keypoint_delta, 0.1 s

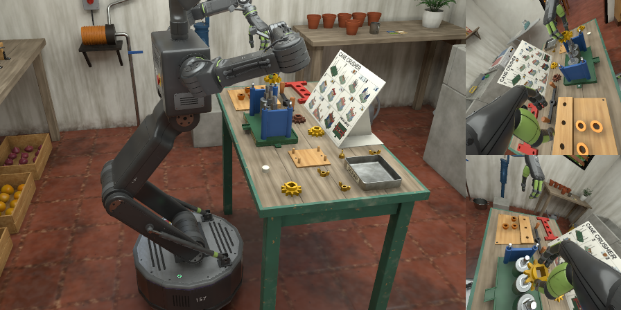R 159 564 1603, -16 99 6, 43 1 90, 29, tips 15 24 124, 24 69 126, 6 69 125, -11 43 56, -22 42 50. L 113 556 1955, -1 100 -1, -70 0 71, 45, tips 15 -17 124, 24 -77 125, 6 -77 125, -10 -40 66, -21 -39 60. Base. Camera 1615, 0 50 86, 100 0 0

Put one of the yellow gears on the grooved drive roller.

R495506500505500516493499489t503531488i498483495m500484494r500500500l501499500 L500500500497500504503500497t500500500i500500500m500500500r500500500l501500500 B500500500
